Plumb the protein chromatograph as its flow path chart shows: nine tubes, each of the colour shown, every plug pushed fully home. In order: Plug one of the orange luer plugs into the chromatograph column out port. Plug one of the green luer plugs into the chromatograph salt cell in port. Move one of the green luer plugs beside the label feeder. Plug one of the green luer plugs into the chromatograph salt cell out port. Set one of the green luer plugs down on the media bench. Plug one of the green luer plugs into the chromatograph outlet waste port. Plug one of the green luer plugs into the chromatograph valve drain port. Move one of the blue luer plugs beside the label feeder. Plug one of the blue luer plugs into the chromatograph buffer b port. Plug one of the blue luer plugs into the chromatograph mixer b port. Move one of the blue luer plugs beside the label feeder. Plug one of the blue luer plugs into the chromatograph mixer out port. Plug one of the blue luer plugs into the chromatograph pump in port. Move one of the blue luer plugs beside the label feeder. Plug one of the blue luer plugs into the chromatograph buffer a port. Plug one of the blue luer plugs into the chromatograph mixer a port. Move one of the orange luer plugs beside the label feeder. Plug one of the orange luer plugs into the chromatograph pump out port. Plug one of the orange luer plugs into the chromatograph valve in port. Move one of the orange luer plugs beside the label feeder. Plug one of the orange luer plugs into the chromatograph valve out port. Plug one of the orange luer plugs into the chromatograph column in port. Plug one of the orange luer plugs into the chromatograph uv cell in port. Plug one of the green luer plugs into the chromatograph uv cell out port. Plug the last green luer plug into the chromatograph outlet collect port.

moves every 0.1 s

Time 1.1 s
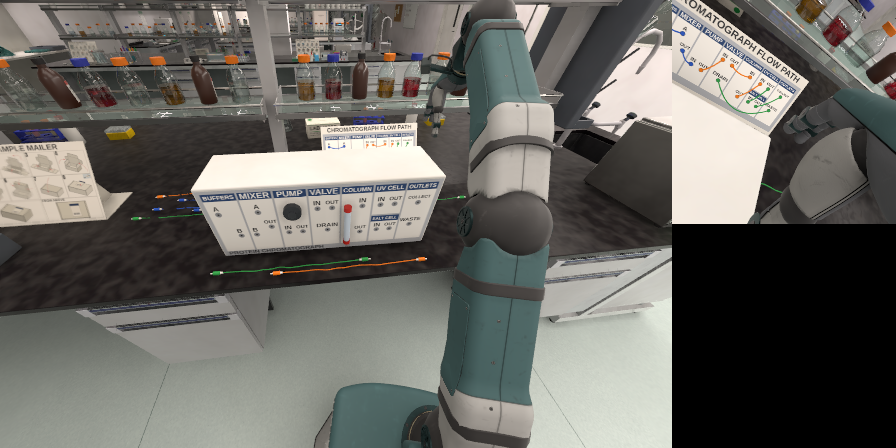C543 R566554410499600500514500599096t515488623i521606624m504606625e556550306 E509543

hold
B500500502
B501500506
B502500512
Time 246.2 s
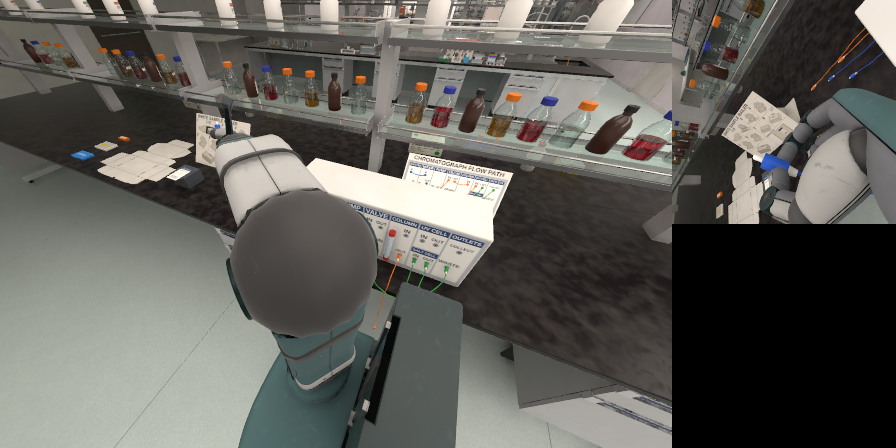C545 R421562399413494549538556574001t518535606i520557608m507546563e496532276 E434546

hold
hold
hold
hold
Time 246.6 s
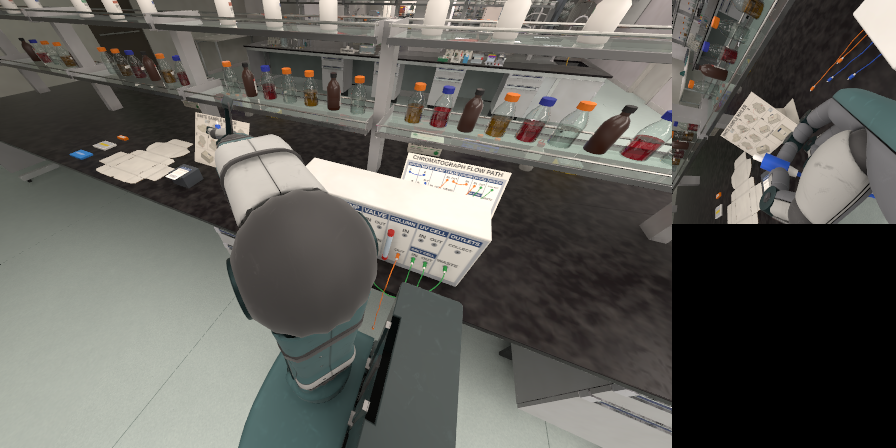C545 R422563399413494549538556573001t518535606i520557608m507546563e496532275 E434546

hold
hold
hold
hold
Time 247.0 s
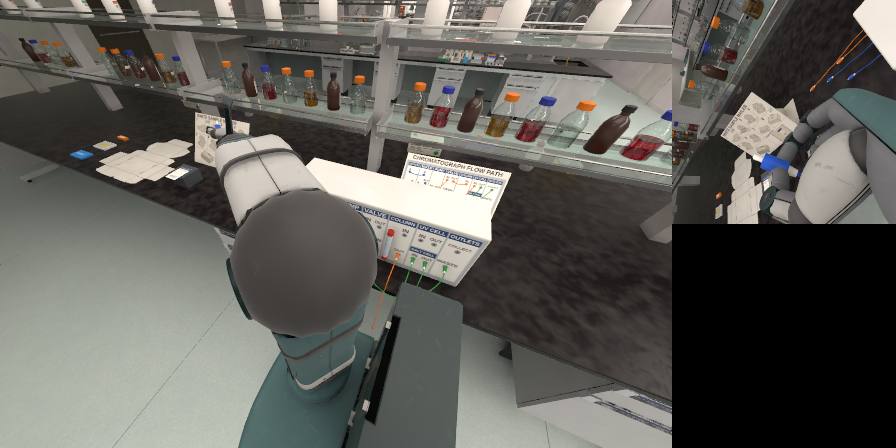C545 R422563399413494549538556573001t518535606i520557608m507546563e496532275 E434546

hold
hold
hold
hold
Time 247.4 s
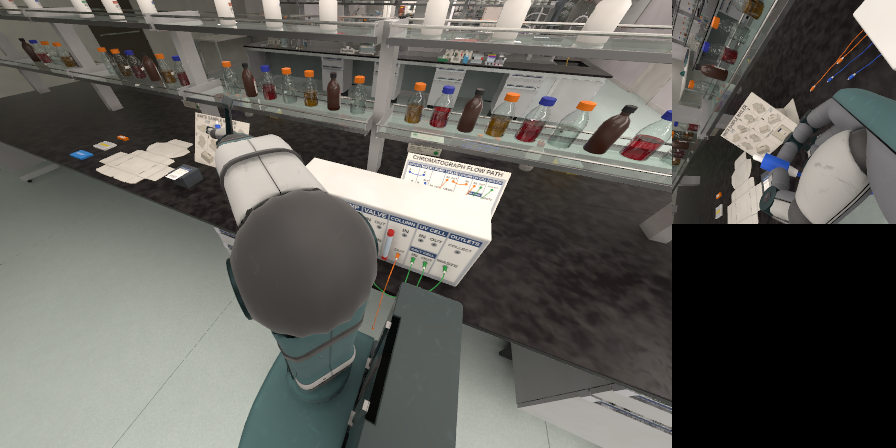C545 R422563399413494549538556573001t518535606i520557608m507546563e496532275 E434546

hold
hold
hold
hold
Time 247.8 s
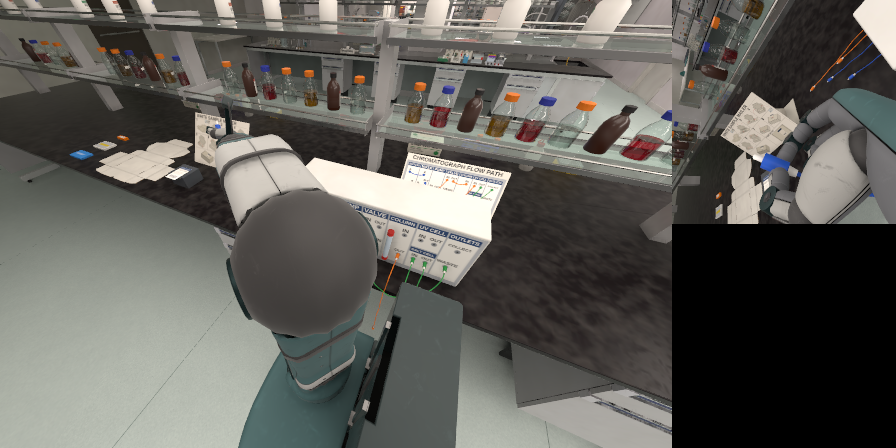C545 R422563399413494549538556573001t518535606i520557608m507546563e496532275 E434546

Rt502508496i500492495
hold
hold
hold
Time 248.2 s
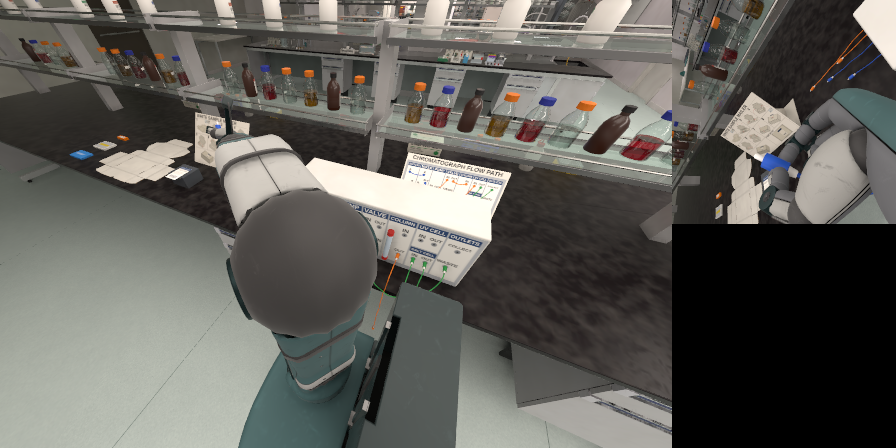C545 R422563399413494549538556573001t519535606i518557608m507546563e496532275 E434546

R501500500499500500500
R505502499496501500500
R510504499492503500500
R515506499487505500500
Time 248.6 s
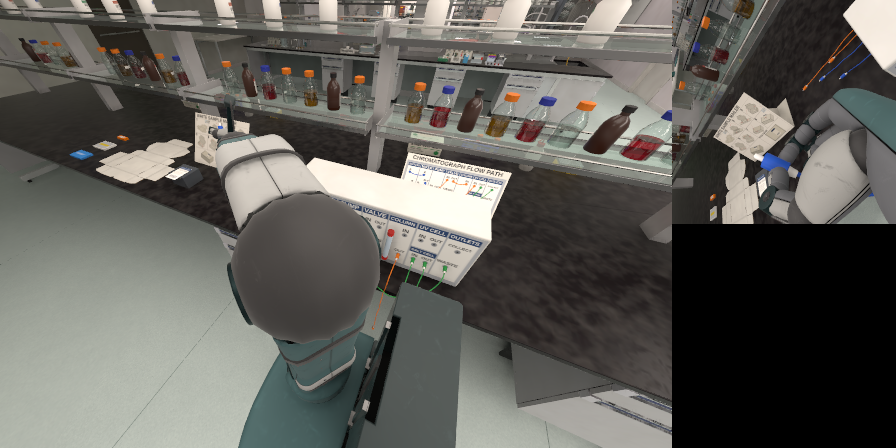C545 R423563399414496551539559571001t519535606i518557608m507546563e497532274 E434546

R518507499484506500500
R520508498483507501500t502509496
R522508498483508501500t502511495i502490494
R523508496483509500500t502513494i503488493
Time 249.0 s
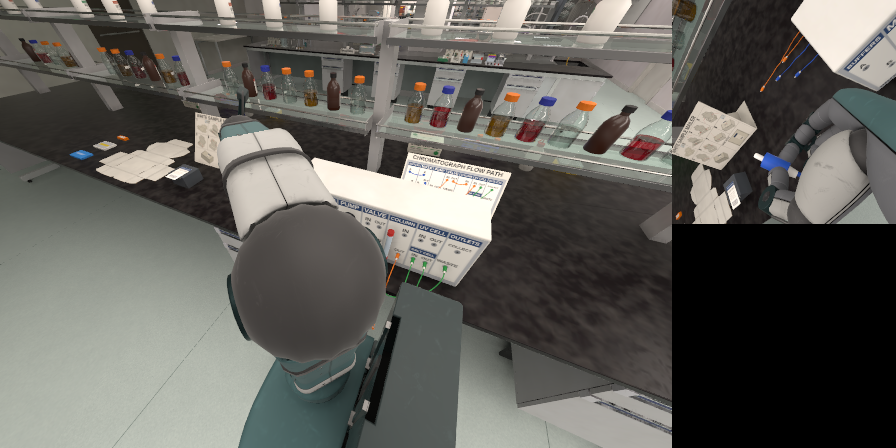C545 R432567398420510559545575548001t519535606i518557608m507546563e497532272 E434546

R523508496483509500500t502514492i503487491
R523507495483510500500t502516491i503485490
R523507495483510500500t502517490i504484489
R523508495484510500500
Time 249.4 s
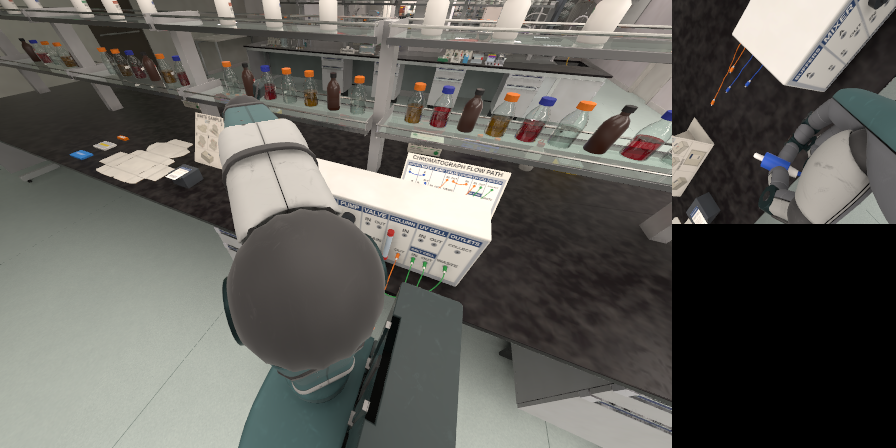C545 R442571396429525566549584522001t519535606i519557608m507546563e497532271 E434546

R523509495484510500500
R524511494484511500500
R524516492485511500500
R521529493491510501500
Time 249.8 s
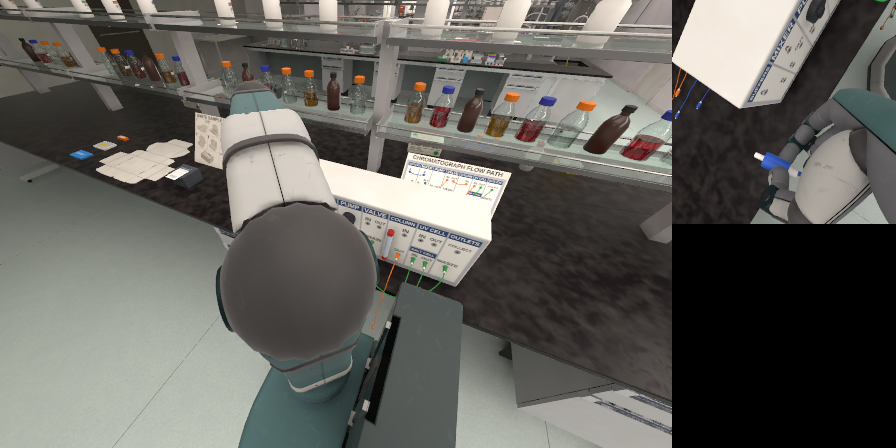C545 R452577393440540569551586494001t519535606i518557608m507546563e496532272 E434546

R516544496498508502500
R509553498504504503500t502516492i503485490
R504556499508502503500t502516491i504484489
R503557501508501502500t502517491
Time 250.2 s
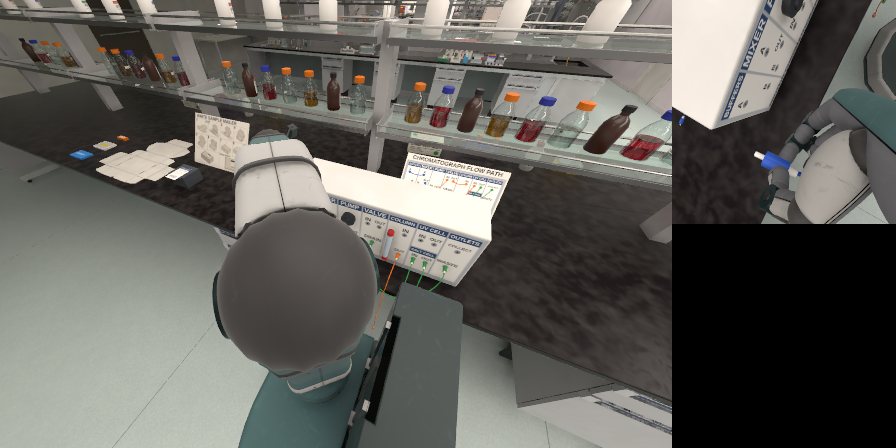C545 R456598392443535574546588494000t519536606i519557608m507546563e496532271 E434546

R504557502506501502500i504483488
R504556503504501501500
R505556504501501500500
R506555505499501499500
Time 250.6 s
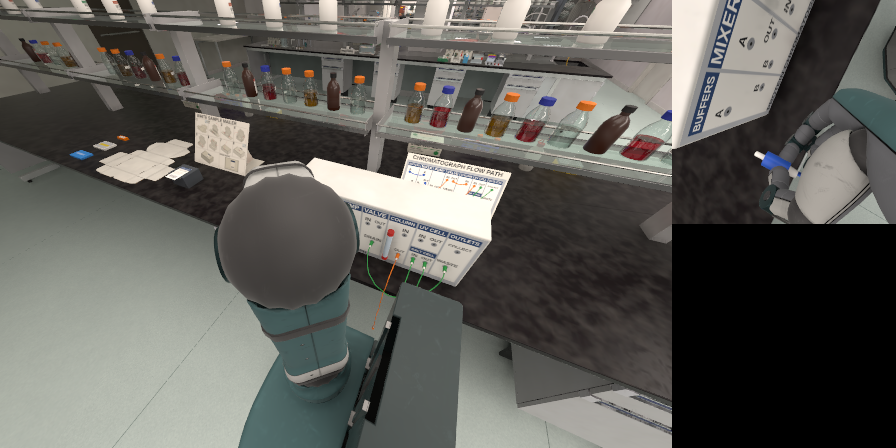C545 R458618393444529577545590498000t519536606i518557608m507546563e492531282 E434546

R506555507497502499500
R506555507496502499500
R507555508496502499500
R508553511495502498500
